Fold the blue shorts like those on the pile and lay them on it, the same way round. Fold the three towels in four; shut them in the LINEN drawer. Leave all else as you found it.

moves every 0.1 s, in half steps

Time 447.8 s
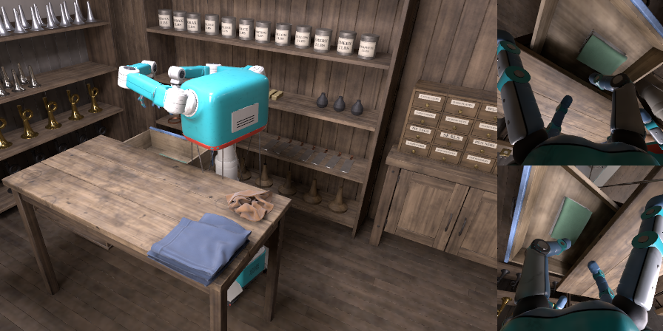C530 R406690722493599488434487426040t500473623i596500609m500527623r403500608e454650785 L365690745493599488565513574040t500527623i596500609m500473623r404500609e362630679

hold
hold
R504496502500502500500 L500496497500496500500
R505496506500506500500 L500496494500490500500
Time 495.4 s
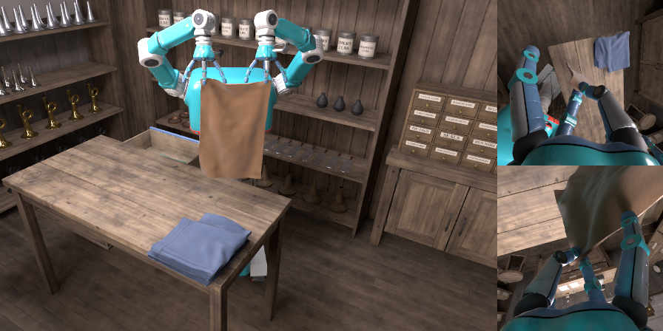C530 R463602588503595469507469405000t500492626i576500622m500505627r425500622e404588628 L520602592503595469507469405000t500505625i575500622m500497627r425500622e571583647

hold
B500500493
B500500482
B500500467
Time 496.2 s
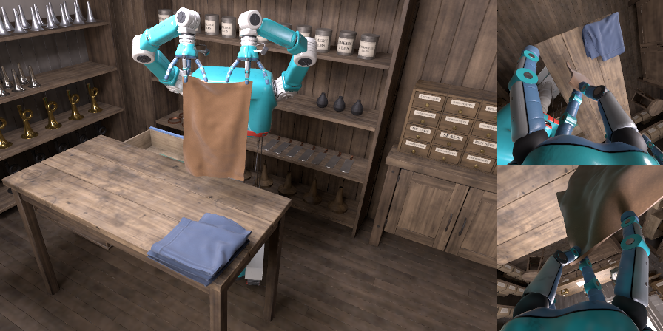C530 R443602594496595469488469406000t500492626i576500622m500504627r425500622e394588643 L500602587497595469489469406000t500505625i575500622m500497627r425500622e562583633

R499498501 L497498500 B500492426
L499498501500502500500 B500490426
B500487429
B499485434
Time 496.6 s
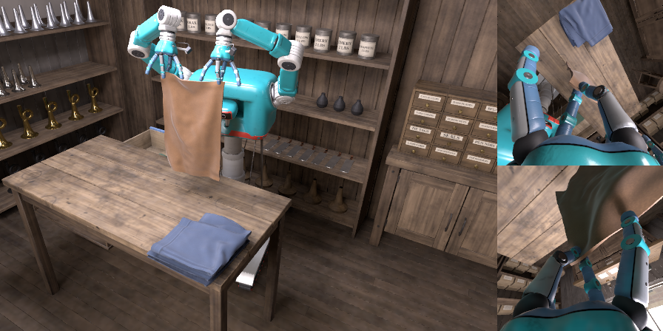C530 R420602605489595471467469411000t500493626i576500622m500504627r425500622e385588663 L474602585489595471466469411000t500505625i575500622m500497627r425500622e545583615

L500498500 B498482441
B497480449
B496477457
B496475464
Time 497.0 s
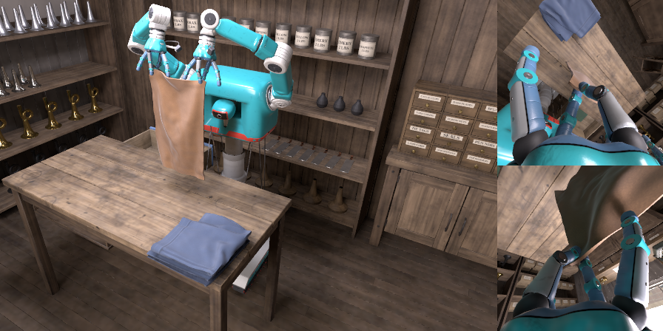C530 R409602613485595472455469416000t500492626i576500622m500505627r425500622e381588678 L459602586486595473454469417000t500505625i575500622m500497627r425500622e533583605

B496474471
B497473484
R504496502 L504496504
hold
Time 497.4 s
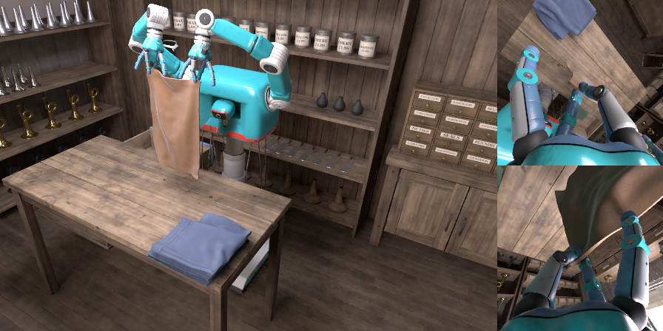C530 R407602616484595473452469418000t500492626i576500622m500505627r425500622e381588683 L456602587485595473451469418000t500505625i575500622m500497627r425500622e529583603

hold
hold
L500498500
hold
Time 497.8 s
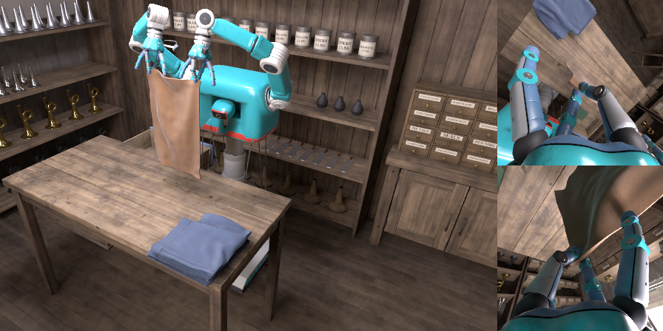C530 R406602616484595473452469418000t500492626i576500622m500505627r425500622e381588683 L455602587485595473451469419000t500505625i575500622m500497627r425500622e529583603

hold
hold
hold
B500500500
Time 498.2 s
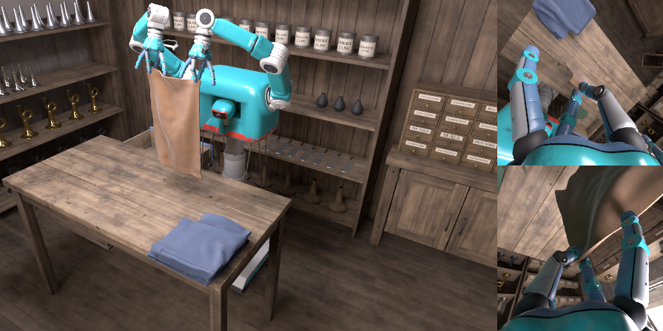C530 R407602617484595473451469418000t500492626i576500622m500505627r425500622e381588684 L455602587484595473451469419000t500505625i575500622m500497627r425500622e529583603

hold
hold
hold
hold
